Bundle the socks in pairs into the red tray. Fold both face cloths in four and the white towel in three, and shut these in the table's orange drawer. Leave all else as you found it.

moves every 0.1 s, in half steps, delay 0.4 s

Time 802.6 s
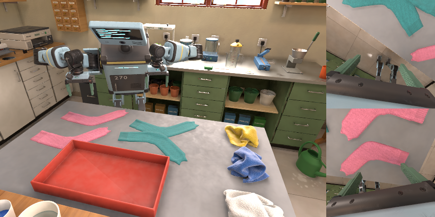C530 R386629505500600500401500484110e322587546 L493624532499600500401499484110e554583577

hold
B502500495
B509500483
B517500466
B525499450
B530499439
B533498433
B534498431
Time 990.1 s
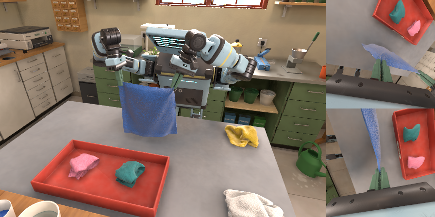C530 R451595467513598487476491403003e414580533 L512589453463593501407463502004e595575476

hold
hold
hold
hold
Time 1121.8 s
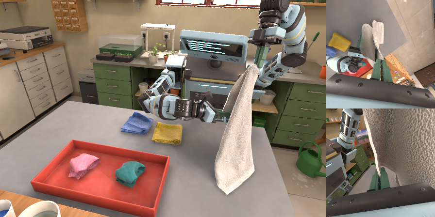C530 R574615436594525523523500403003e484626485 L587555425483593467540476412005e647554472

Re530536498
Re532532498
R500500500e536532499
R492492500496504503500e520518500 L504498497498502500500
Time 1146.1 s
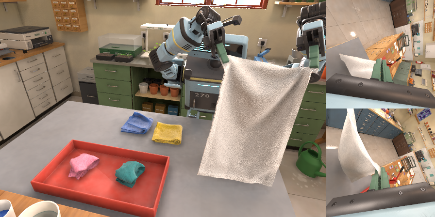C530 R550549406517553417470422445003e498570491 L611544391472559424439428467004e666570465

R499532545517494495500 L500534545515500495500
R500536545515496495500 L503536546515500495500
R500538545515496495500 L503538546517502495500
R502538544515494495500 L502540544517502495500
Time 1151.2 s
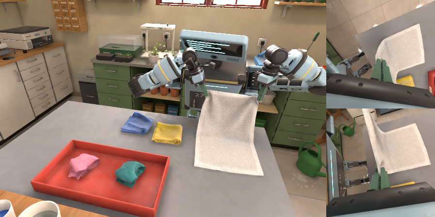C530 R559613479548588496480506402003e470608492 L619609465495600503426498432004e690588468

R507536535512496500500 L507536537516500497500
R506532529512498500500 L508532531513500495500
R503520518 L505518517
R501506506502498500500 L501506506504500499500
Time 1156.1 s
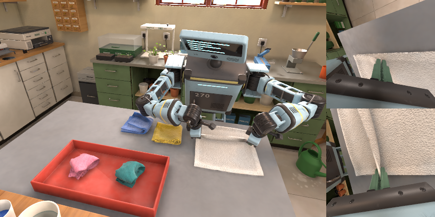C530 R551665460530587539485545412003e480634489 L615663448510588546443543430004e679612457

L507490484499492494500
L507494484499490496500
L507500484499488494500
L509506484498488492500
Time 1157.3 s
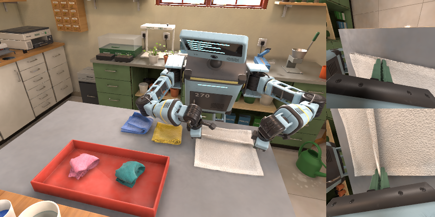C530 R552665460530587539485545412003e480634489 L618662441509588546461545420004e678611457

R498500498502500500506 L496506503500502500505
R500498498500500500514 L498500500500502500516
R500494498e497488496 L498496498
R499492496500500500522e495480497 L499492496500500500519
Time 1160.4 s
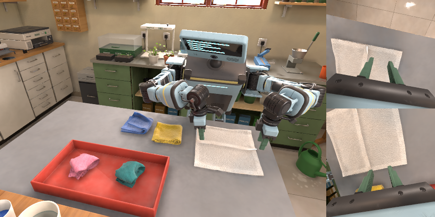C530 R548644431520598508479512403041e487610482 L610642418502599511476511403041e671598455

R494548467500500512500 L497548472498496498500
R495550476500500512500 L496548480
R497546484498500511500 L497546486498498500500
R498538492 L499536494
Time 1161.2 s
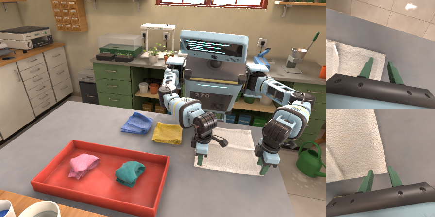C530 R544663413503599511479511403041e509613477 L608661401502599510483510402041e660608451

hold
L500500500
hold
hold
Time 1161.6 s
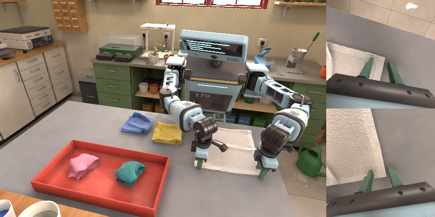C530 R544667413502599510479510403041e510615477 L608665401502599510483510402041e660610451

R500504500 L500504500
R500508500 L500506500
L500506500
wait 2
R500506500 L500508500
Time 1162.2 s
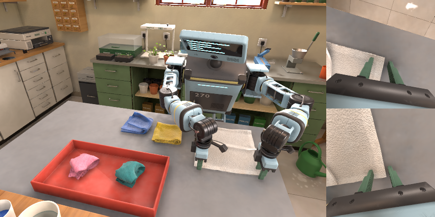C530 R544668413502599510478510403041e510615477 L608666401502599510483510402041e660610451

L500510500502500500503
L500512500502500500503
hold
hold
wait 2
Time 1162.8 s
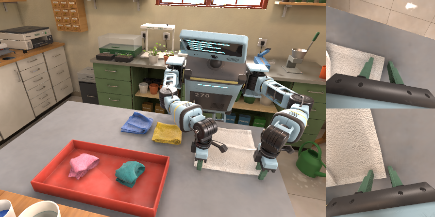C530 R544668413502600510478510403041e510615477 L608666401502600510483510402041e660610451

R500508500502500500494 L500512500502500500493
hold
hold
hold
R500508502502500500490 L500510502502500500490
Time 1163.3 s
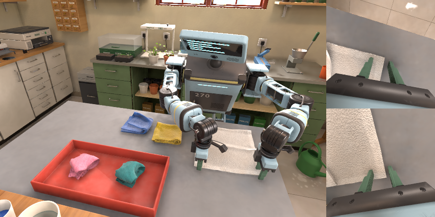C530 R544668413502600509478510403041e510615477 L608666401502600509483509402037e660610451

hold
hold
hold
R500508502502500500490 L501510504504500497490
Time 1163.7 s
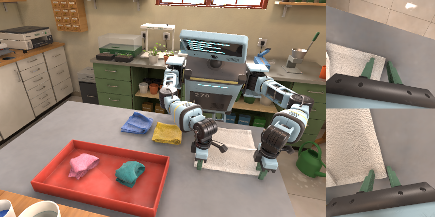C530 R544668412502600509478509403030e510615477 L607666400502600509483509402030e660610451

hold
R498508498500500500497 L500508502502500500496
hold
hold
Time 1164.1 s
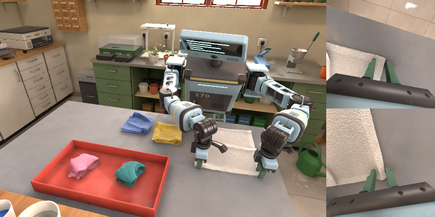C530 R544668413502599510479510403017e510615477 L607666401502600509484510402019e660610451

R500508498500500500493 L502508500502500500492
hold
L502510498
hold
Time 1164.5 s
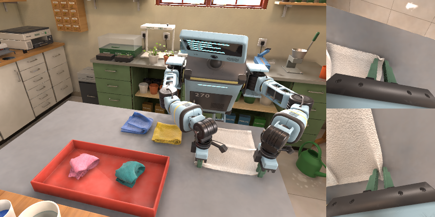C530 R544668413502599510479510403015e510616477 L607666401502600510484510402017e660610451

hold
hold
hold
R497510496
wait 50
R500496500502502500500 L502496500e502490500
R501482504502502498500 L503482504502500498500e502482502
R502468508503500495500 L503468507504500497500
R500458512503500493500 L502460510504500499495
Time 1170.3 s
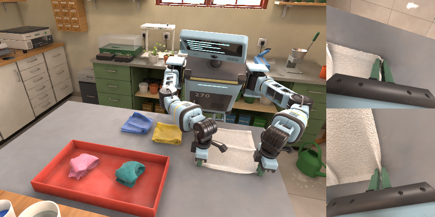C530 R544668413502599510479511403007e510616477 L608666401502599511484511402009e660610451

R503458514503500493500 L502460512
R503458514501500494500 L503458514502500500500
R504454520499500494500 L505456517
R503452524499500494500 L504452522
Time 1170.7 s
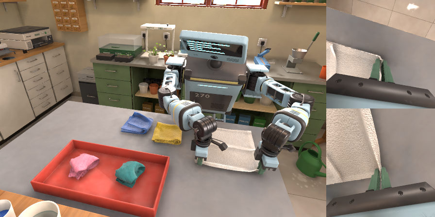C530 R544665414504599512478513403007e508614477 L608663402503599512484512402008e660608451

R504450530497500494500 L505450527498502500500
R506450533497500493500e458480512 L506450533
R507452537497502493500 L510452539498502500500
R508458539495502493500 L510458541496502501500
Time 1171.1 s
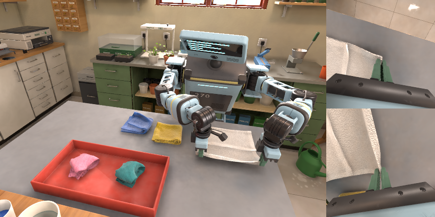C530 R545655417509599512479514403007e504611478 L609653405503599513484514402004e662604452

R508466543495500493500 L508466543
R507472546495500493500 L509472545498500500500
R508480551493500493500 L512478551496500501500
R511482557491500494495 L513482557496502501500
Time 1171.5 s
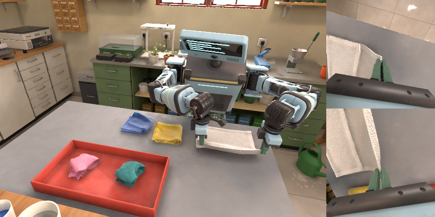C530 R546645424514599510479512403007e495607480 L610643412503599511482512402004e668599454

R512486561491502494500 L514484560496502501500e539488521
R512490561491502494500 L514488560496502501500e537488521
R511496559491500494500 L513496559496502501500
R511502557493500493500e469504518 L513502559496502501500
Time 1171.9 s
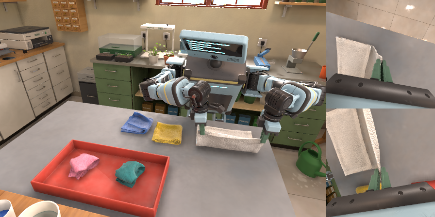C530 R548638434519598504479508403007e486608483 L612636422502600508482509402004e675596457

R511512557493502493500 L513512559496502501500
R511520559491502494500 L513518559496502501500
R511526557491500494500 L513524557496502501500
R510530553493500495500 L512528553496502501500
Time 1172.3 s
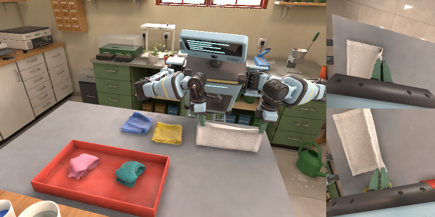C530 R551636447524597496479502402005e477609488 L615634435501600505480505402004e683595462

R509532545493500495500 L511532547496500503500
R508534541493500497500 L508534543499500504500e526510517
R506538540493502497500 L508538539501500506500
R505542538491502498500 L509540537501500506500
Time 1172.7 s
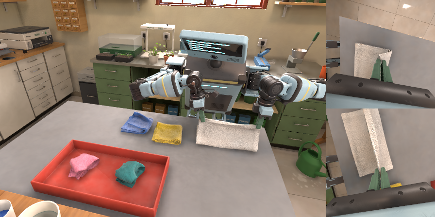C530 R553639459528595490478496403005e471612492 L617637448500600501479501402004e690596466

R506544531 L508544533502500508500
R505542526494500499500 L507544527502500508500
R504540520494500501500 L506542521500500508500
R503538516494502501500 L505536515499500506500
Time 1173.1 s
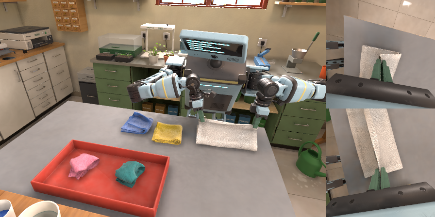C530 R555647470531594484477491403005e466618496 L619645458497600500478499402004e697600470

R502536512496502503500 L504534511499500506500
R502532508496502503500 L502534508497500507500
R501530506496500503500 L503530507
R501524504496500503500e500506500 L503524506498500502500
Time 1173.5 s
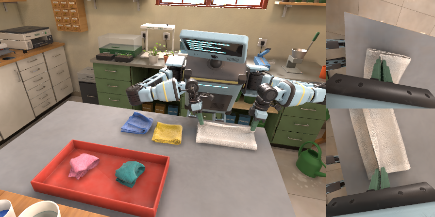C530 R557655475531593480477487404005e465622497 L620653463491600500479498402004e701604474

R498514502 L501516504498500502500
R498506498
L502502498
hold
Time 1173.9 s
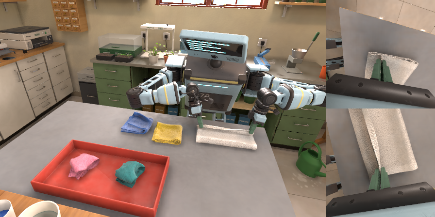C530 R557662477530593477476485404005e466626497 L621660466487599499479496402004e704608476

R500502498500500502510 L502502498500500498510
R500500498500500502507 L502500500500500498508
R500498500500500500517 L502498500500500500511
R500496502 L500496502
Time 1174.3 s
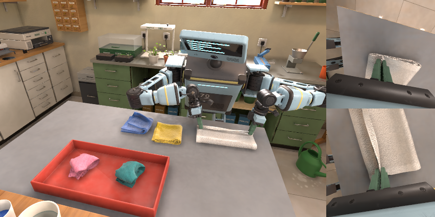C530 R557664478530593477476484404005e466626497 L621662466486599498479495402004e705609477

R500492502500500500509 L500492502500500500510
R500484502502500500500 L500484502504500497500e495486495
R500474502506498497504 L500474502507500497504e493480493
R498456502511498494500 L498456502511502494500
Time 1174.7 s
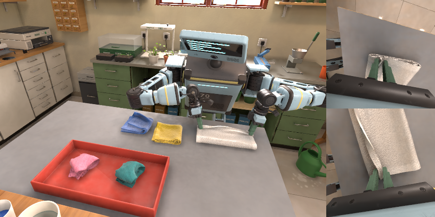C530 R557663478529593477476484404021e466626497 L621661466486599498479495402020e705609477

R496442503515498491506 L500442502514502489506
R494432501511498492500 L500432500513500485500
R490426500507498493504 L500428500511500486504
R488426500503498493500 L500430500510502486500
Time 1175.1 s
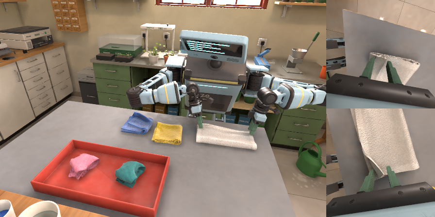C530 R557660478530593479476486404034e465625497 L621658467487599500479498402034e705607477

R488434502501498496500 L500436500508502486500e470460483
R494460501 L498460498504500491500
hold
R500500500502500500500
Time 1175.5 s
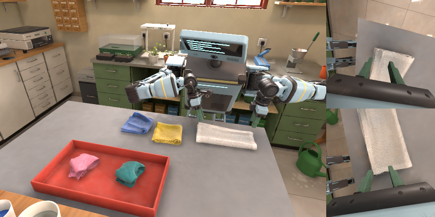C530 R556646479536592487477495403044e464618498 L621644467496599510478509403044e699600472

L502502500
hold
R500500500
R502494500 L500492500e495506495
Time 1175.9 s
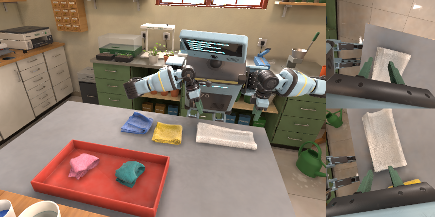C530 R554636479538592487478496403044e463614498 L621635467503599513478514403044e695595470

R500482500498500500500e506494499 L500480500e494512489
R500468500e508490498 L500468500e492506489
R500456500e510480498 L500458500e490498490
R500448500e510470498 L500450500e488490492
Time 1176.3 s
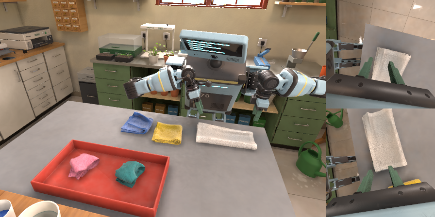C530 R554636479538592488478497403044e463614498 L621635467503599513478514403044e695595470

R500452500e508470500 L500454500498500500500e491484494
R500456500e507468503 L498456500e491480496
R500454500e505464503 L498454500e491474498
R500458500e505464503 L500458500e494474499
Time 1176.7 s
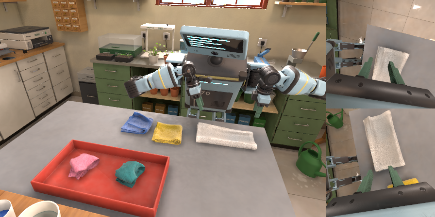C530 R554630479538592487478496403044e464611498 L621628467503599513478514403044e693596468

R500464500e505468503 L500464502e494476499
R502464498e505470503 L500466500e494478499
R500462498e505468505 L500462500e494476499
R500460500498500500500e503464507 L500460500e494472501
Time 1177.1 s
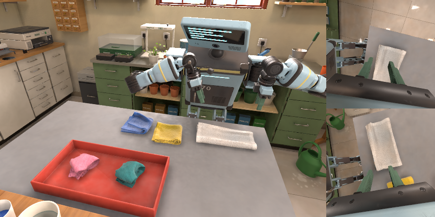C530 R554619479538592487478496403044e466603498 L621618467502599512478513403044e691591467

R500458502e503462507 L500456500e494470501
R500458500e503462507 L500458500e492472502
R500462500e504466509 L500464500e494472503
R500466500e504468511 L500466500e497468507
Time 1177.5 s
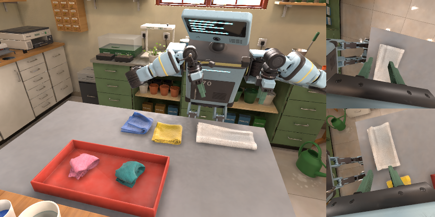C530 R554611479538592487478496403044e467596499 L621610467503599512478513403044e690586467

R500474500502500500500e503474516 L500474500e502464512
R500488498e502490512 L500488500502500500500e502478508
R500500498502500500500e503504504
L500504498
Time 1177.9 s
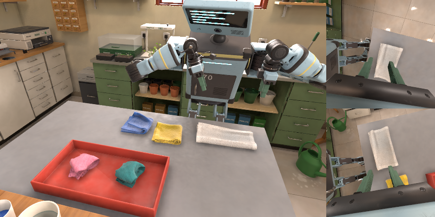C530 R554601479538591487478495403044e468587501 L621600467503599512478513403044e689578468

hold
hold
hold
B497501500
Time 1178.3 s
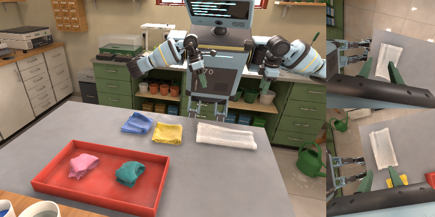C530 R554600479538592488478497403044e468586503 L621598467503599514478514403044e689576469

B489501500
L503498504 B476500500
B462500499
B450500499
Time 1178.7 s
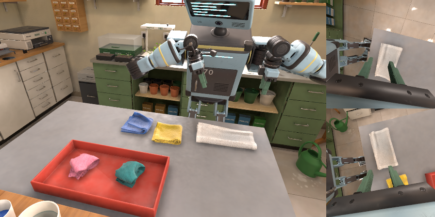C530 R554599479538592488478496403044e468586503 L621598467503599513478514403044e689576469

B442500499
B438500499
B438500499
B440500499
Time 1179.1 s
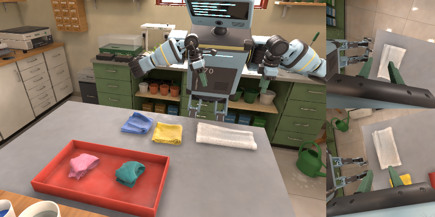C530 R556600487538592488478497403044e470586512 L623598475503599514478514403044e691576478

B445500499
B454500499
L499500496 B466500500
B479500500
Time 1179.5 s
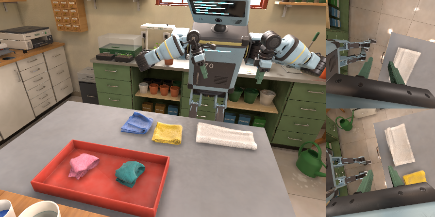C530 R562599513538592488477496403044e476586537 L629598501503599513478514403044e697576503

hold
hold
R497504493 L497506494500500500500 B500500500
R489510488500500502500 L487530498492500502500e505496503
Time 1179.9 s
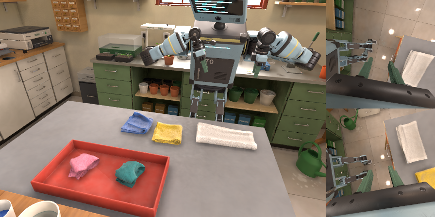C530 R566599534538592487477496403044e480586557 L633598522503599513478513403044e701576523

R481514483501500506500 L476558503482500503497e511490506
R470520473503500507500 L469576500477500507500e507490507
R467524464503500507500 L464588495475500507495e498510500
R464526462503500507500 L460592495475500507500e489530494
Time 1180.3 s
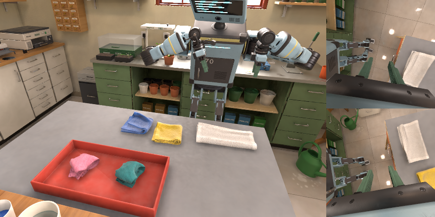C530 R566599534538592488477497403044e481586560 L633598522503599513478514403044e701576524

R465526466503500507500 L459596500473500507500e482544489
R465526464502500508500 L459596500471500508500
R466528462502500510500 L459598498471500508495
R468526463502500510500 L458594496473500507500
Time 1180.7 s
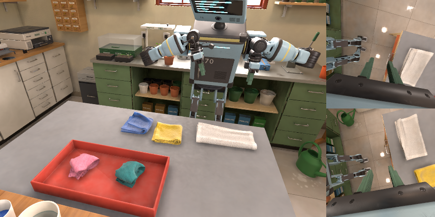C530 R561603529534593489477497403044e479587561 L627614522500600498478498402039e702576525

R471528465502500508500 L462592495473500507500
R475528466501500506500 L464584495473500507500
R479528467501500506500 L467578496473500507497
R484528469501500506500 L468574494474500505500e466552503
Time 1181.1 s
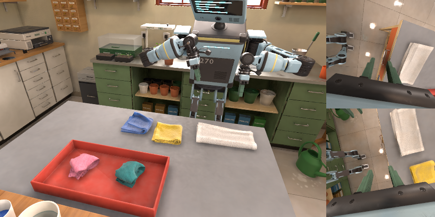C530 R552610521527596492478498403044e478589562 L617637522495597475479475406034e695590523

R486530470501500506500 L470572492474500505500e464548505
R486530470501500506500 L469568490475500507500
R488530472 L470564494477500507497e464542505
R492524477499502504500 L473552495481502506500e443490476
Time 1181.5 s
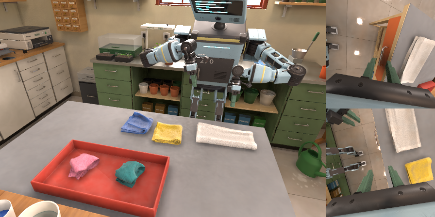C530 R548616514523597493478498402044e479590562 L611653521491591459480458411031e690600523

R492520481 L478542494482502503500e413436450
R490518481499500504500 L484536491484500503500e388414448
R493520483 L484542491486498503500e373424463
R495518483500500502500 L486540490486498503500e375444483
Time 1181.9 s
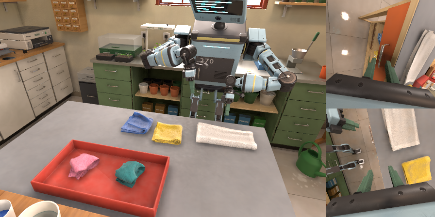C530 R545622508520598494478499402044e481592561 L604668519488582444483443420028e682610524

R496512489 L493524493490500502500e422472497
Le473490499
L502502502
hold
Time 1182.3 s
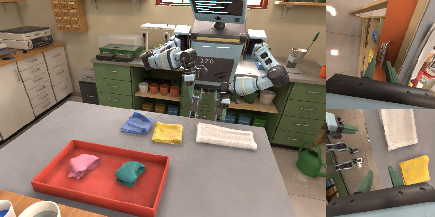C530 R543626504517598494478498402044e482593560 L599677518485574434484433428028e660596514

hold
hold
L498500500
R498500500
